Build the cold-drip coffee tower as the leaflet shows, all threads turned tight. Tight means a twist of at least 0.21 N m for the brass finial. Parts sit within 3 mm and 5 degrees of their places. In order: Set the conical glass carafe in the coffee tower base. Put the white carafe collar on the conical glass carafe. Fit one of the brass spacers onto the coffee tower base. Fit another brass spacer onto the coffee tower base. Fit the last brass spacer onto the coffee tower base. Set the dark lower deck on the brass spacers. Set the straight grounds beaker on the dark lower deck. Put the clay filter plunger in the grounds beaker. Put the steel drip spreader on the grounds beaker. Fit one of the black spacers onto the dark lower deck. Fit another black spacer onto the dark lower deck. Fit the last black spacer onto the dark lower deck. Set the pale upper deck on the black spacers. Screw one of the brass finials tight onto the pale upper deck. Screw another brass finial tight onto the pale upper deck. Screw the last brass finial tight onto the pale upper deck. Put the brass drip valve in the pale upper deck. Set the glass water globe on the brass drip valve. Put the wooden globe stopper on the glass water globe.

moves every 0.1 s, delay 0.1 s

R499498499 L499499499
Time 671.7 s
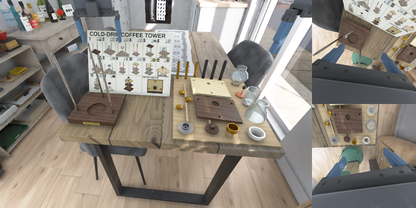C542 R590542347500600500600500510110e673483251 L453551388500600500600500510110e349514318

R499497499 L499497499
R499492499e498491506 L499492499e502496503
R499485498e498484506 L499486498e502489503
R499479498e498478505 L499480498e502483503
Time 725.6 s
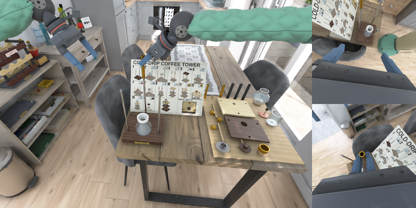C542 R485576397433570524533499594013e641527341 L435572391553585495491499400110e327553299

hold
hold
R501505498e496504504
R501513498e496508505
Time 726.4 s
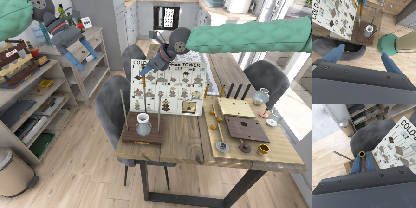C542 R485589397433570524533499595013e640531343 L435572391553585495491500400110e327553299

R501544498
R501542498
R501544498e492525509
R500543499e491524509
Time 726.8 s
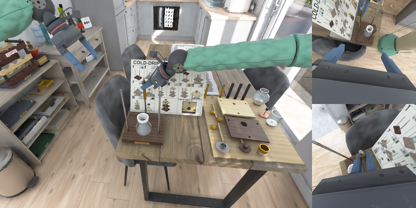C542 R485608397433570524533500595013e639540345 L435572391553585495491500400110e327553299

R500542499e490525509
R501543498e491526508
R501541498e492525507
R501538498e492525507
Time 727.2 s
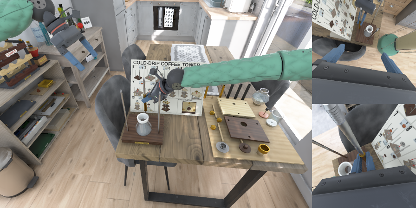C542 R485627397433570524533500595013e637550347 L435572391553585495491500400110e327553299

R501529498e493520505
R500518499e492513505
R500509499
R500502499500500500517
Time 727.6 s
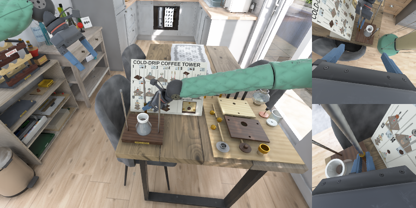C542 R485639397432570524533500594013e636558348 L435572391553585495491500400110e327553299

R501500498
hold
hold
hold
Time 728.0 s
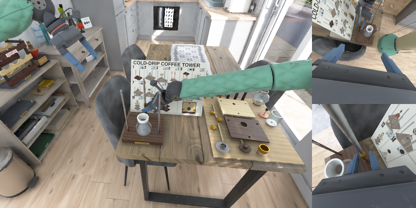C542 R485640397433570524533500594030e636559348 L435572391553585495491500400110e327553299

hold
R506493497
R513487495
R523480494
R532476494500501500504
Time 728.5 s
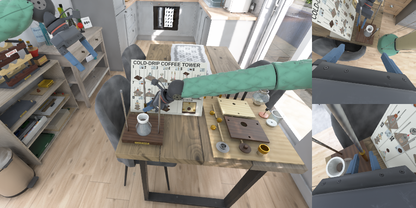C542 R488636396433570524533500594030e641556345 L435572391553585495491499400110e327553299

R540481499500504500500e528489478
R546487505500507500500e528492476
R552492511500511500500e529499473
R553495514500512500500e529501472
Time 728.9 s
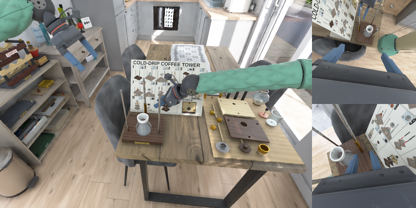C542 R506629398435570529540500592034e655552333 L435572391553585495491500400110e327553299

R553498514500512500500e526503473
R553497515500512500500e524504473
R554498515500513500500e521505474
R553498514499513500500e518503476
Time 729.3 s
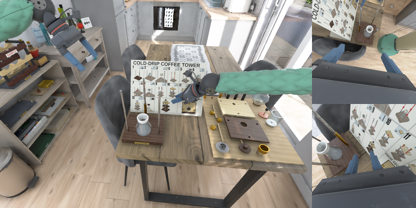C542 R529628405441570540556500583034e668553319 L435572391553585495491500400110e327553299

R553497514500513499500e519502475
R554497514500512499500e516502476 Le503500505
R553496513500510500500e516501476
R552494514500509500500e513501478 Le503506505
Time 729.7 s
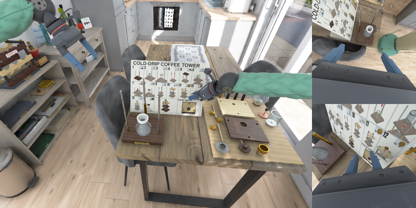C542 R550628410449571549569500572034e674554309 L435572391553585495491500400110e326553299

R551495519500510500500e509501484
R547499525500511500500e504502493
R540501534500510499500e497500506
R534506540500509499500e490500518
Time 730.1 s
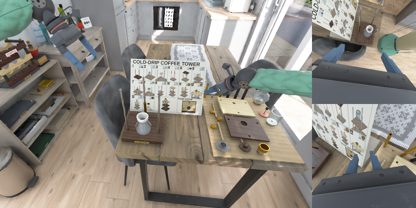C542 R572626419456570556579501561034e680553299 L435571391553585495491499400110e326553300

R524513541500507500500e486502525
R515516539500505500500
R505516530500503499500
R497512517
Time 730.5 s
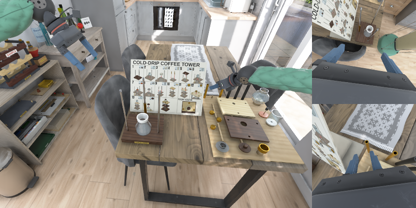C542 R584633438463571560585501552034e674554308 L435571391553585495491499400110e326553299

R496505506
hold
hold
hold
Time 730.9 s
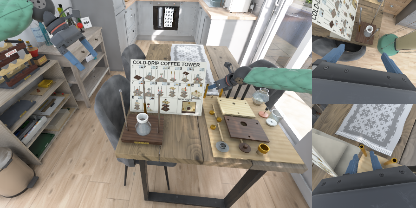C542 R583636441463571560586500552034e673555310 L435571391553585495491499400110e326553299

hold
hold
hold
R498498499
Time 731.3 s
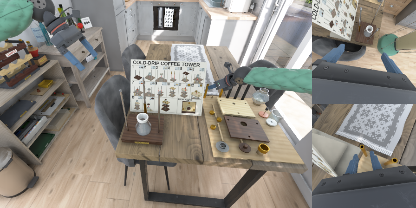C542 R583636441464571560586500552034e673555310 L435571391553585495491499400110e326553299

R497498498
R497498498
hold
hold
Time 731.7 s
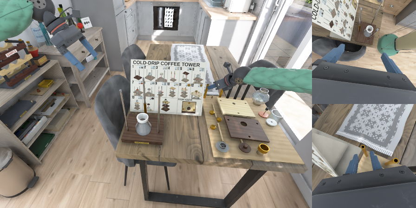C542 R582636441464571560586500552034e673555311 L435571391553585495491499400110e326553299

R498500501
R497503503
R494507506
R493510509501500500500
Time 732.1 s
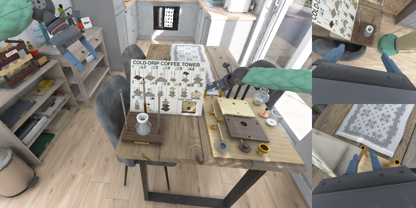C542 R581637443464571560586500552034e672555312 L435571391553585495491499400110e326553299

R492512511
R492512511
R494508508
R496504504
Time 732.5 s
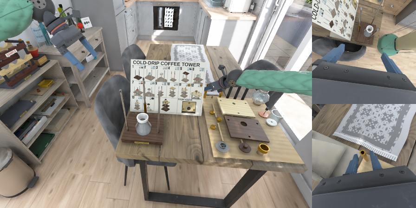C542 R578643448463571561586500552034e669558317 L435571391553585495491499400110e326553299

hold
hold
hold
R499498499500500500475
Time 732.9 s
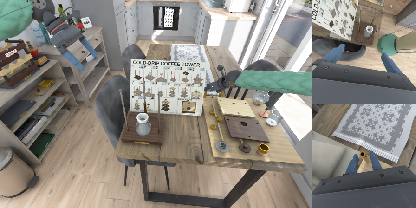C542 R578644448463571561586500552034e667559318 L435571391553585495491500400110e326553299

hold
hold
hold
hold
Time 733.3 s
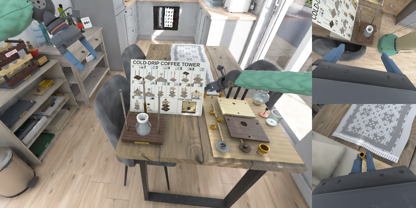C542 R578644448463571561586500552013e667558318 L435571391553585495491499400110e326553299

hold
R499491498500500500496e494496508
R499482498500500500504
R499474497
R500471495
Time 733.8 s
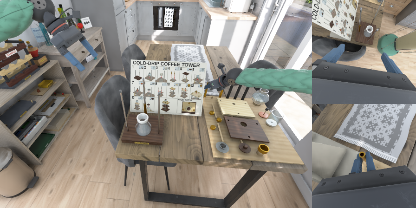C542 R578640448463571561586500552013e668557318 L435572391553585495491499400110e326553299

R500468492500501500500
R501467488500502500500
R501461482500503500500e506488491
R503454477500504500500e508486487
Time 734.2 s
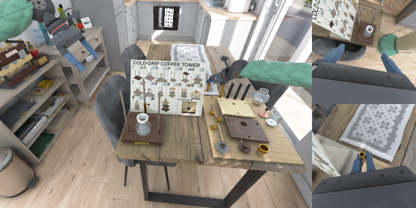C542 R579624443465571562587500549013e672552311 L435572391553585494491499400110e326553299

R503451474500504500500e510488483
R503450473500504500500e509491484
R498450473500504500500e507488486
R492452471500504500500
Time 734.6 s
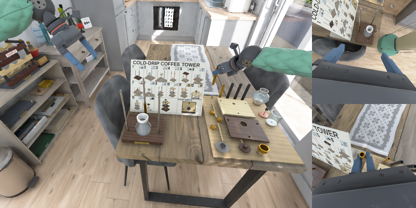C542 R580606434469570564590500544013e677548303 L435572391553585495491500400110e326554299

R483456470500505500500
R474458470500505500500
R467467471500503500500
R460471471500502500500e489486517
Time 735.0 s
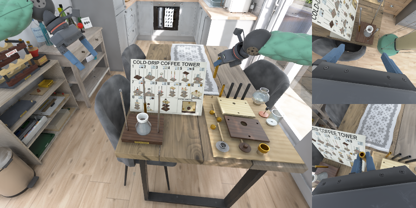C542 R572587422473570566593500538013e679543299 L435571391553585495491499400110e326553300

R455477472
R451481473500501500500
R451486475e480487530
R449488476500501500500e474484535
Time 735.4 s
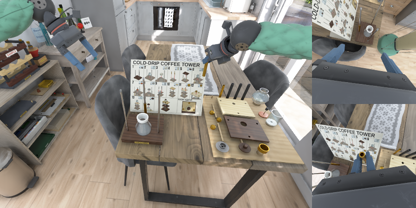C542 R553579410475571566593500536013e675538305 L435571391553585495491499400110e326553300

R448491477e472486537
R447493477e467485539
R448494478e464486539
R449493479500501500500e462485539
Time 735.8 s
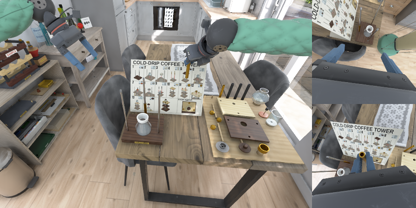C542 R531576400475571566594500535013e665531319 L435572391553585495491499400110e327553300

R449494479e459487539
R449493479e455487538
R448493479500501500500e452487538
R448492479e449486536
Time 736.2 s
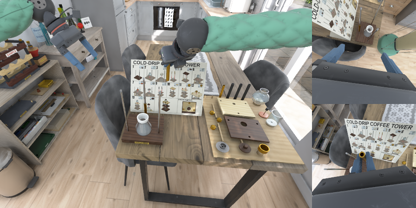C542 R508574392476571567594500534013e648524334 L435572391553585495491499400110e327553299

R449492479e449487532
R449490479e446488530
R450489480500500501500e447487526
R450488481e445486523
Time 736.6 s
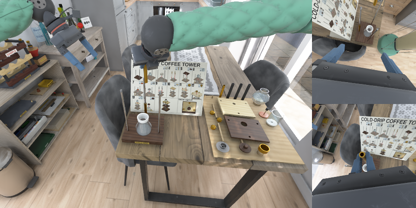C542 R486571383477571567594499533013e627517348 L435572391553585494491499400110e327553299

R451490482
R456494484
R471502489
R486508494 L502498499
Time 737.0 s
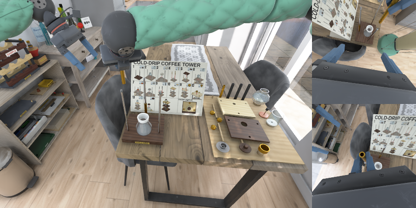C542 R466568376477571567594500533013e605511356 L435571391553585495491499400110e328553299

R497508498e491506505
R501505499
R502503498
R501502498
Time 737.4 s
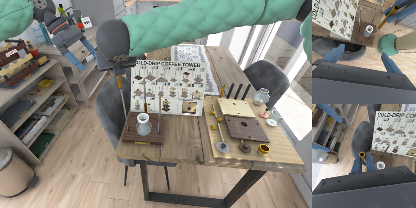C542 R464572376477571567594500533013e600512358 L436572391553585495491500400110e328553299

R500500499
hold
hold
hold
hold
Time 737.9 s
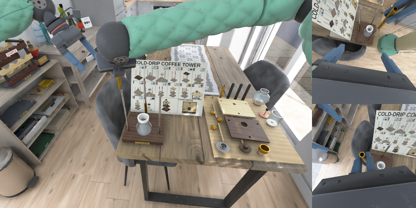C542 R464573376477571567594500533013e600513358 L435572391553585495491499400110e328553299

hold
R502499499
R503499499
hold
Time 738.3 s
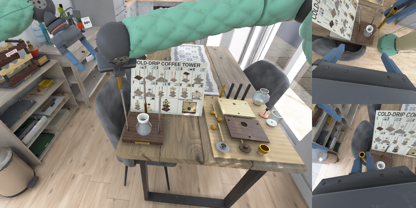C542 R464573376477571567594500533013e600513358 L435572391553585495491500400110e328553299

hold
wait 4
R502500499501501500500
R502502499502501500500
R501504499
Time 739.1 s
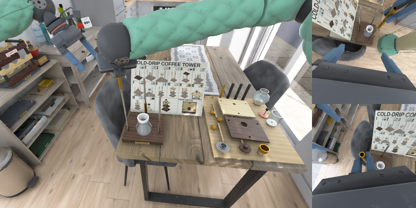C542 R465574376477570568595500532013e600513358 L435572391553585495491500400110e328553299

R501504499
R501504499
R501503498
R501502498
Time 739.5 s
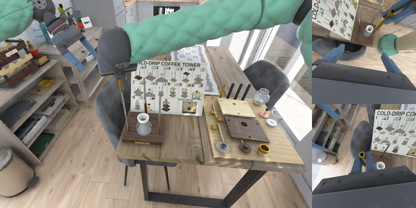C542 R465576376477570568595500532013e599514359 L435572391553585495491499400110e328553299

hold
hold
hold
R502504499
R502513499
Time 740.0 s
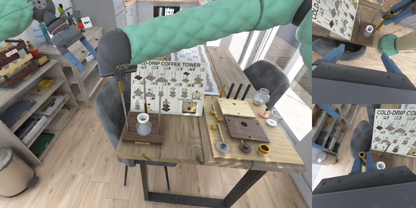C542 R465577376477570568595500532013e599515359 L435572391553585495491500400110e328553299

R501525499e496518507
R501534499e494522508
R501540498e493526509
R501543498e494532510
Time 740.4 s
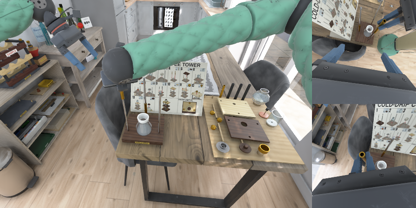C542 R465589376477570568595499532013e598520361 L435571391553585495491499400110e328553299

R501543499e493531509
R501542499e493530508
R501543498e495532508
R501542498e494532507
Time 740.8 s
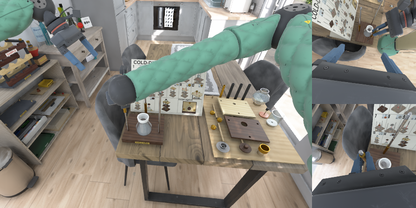C542 R465608376477570568595500532013e595532365 L435571391553585495491499400110e328553299

R501543498e493533506
R501543499e494534505
R501540499e494530504
R501537498e493529503
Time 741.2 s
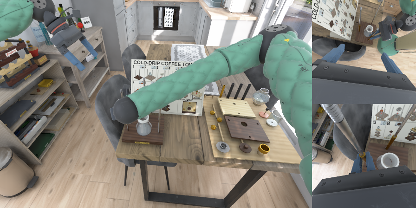C542 R465627376477570568595500532013e592545367 L435571391553585495491499400110e328553299

R501528498e496524502
R501518498e496517501
R501508499e498509502
R501503499500500500517e499505501
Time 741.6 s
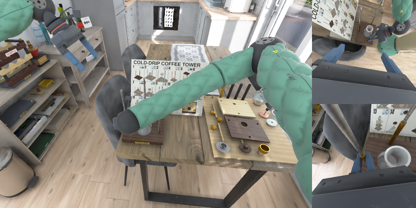C542 R465639376477570568595500532013e591555368 L435572391553585495491499400110e328553299

Re499504501
hold
hold
hold
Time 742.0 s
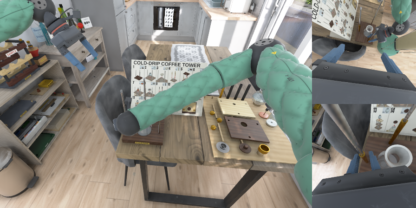C542 R465640376477570568595499532030e591556368 L435572391553585495491500400110e328553299

hold
hold
hold
R503492493
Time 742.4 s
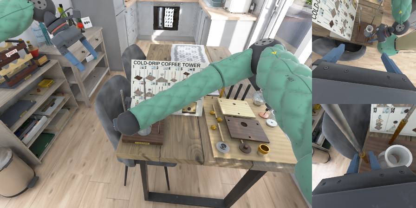C542 R465640376477570568595499532030e591555368 L435572391553585495491500400110e328553299

R505485487
R509476481e507487499
R513468478500500500504e509481497 Le503505505
R517461484e515476494
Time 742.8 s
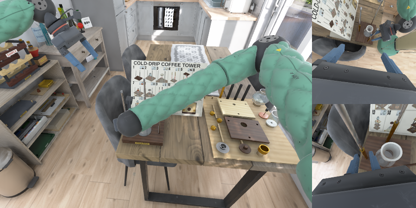C542 R467633370477570568595500532030e592554367 L435573391553585495491500400110e328554299

R521459494500502500500e524475492
R524454508500503500500e530471489
R526456517500504500500e531472486
R528457522500505500500e533474484
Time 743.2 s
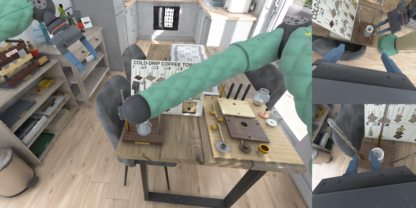C542 R478612371480570569596500529034e605537362 L435572391553585495491500400110e328554300

R528457525500505500500e533478483
R530460526500505500500e534481482
R534464526500505500500e536485480
R539471526500505500500e538491478
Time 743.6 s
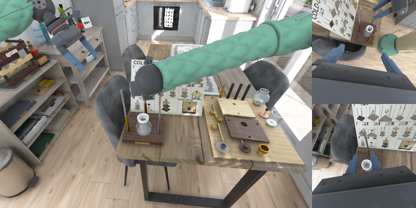C542 R489597381484570570597500522034e617529356 L435572391553585495491500400110e327553299

R544477526500505500500e541495476
R549487523500505500500e539504476
R551495520500505500500e540508475
R554504517500506500500e540512474
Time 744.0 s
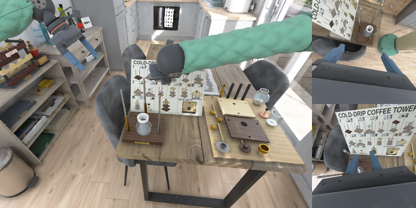C542 R510589393490570571599500514034e639526342 L435571391553585495491500400110e327554299

R553510515500506500500e536516475
R552515513500505500500e534518475
R551519511500505500500e532519475
R550520511500505500500e530519475
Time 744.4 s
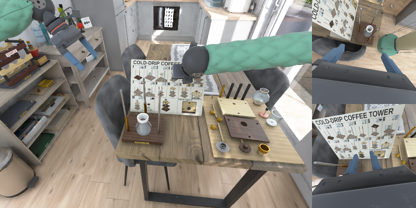C542 R530595399495570571600500507034e652531333 L435571391553585495491500400110e327554299

R550521512500505500500e527518475
R549520514500504500500e522518477
R548521516500505500500e520517479
R548522517500505500500e518516480
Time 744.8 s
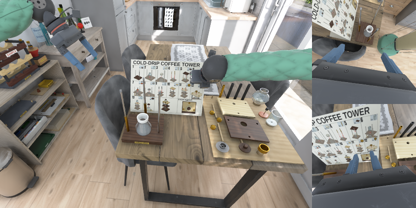C542 R551604405499571571600500501034e665538320 L435572391553585495491500400110e327554299

R547522519500505500500e514514483
R546522521500505499500e511513487
R544522523500505499500e508512491
R543523525500505500500e503510496
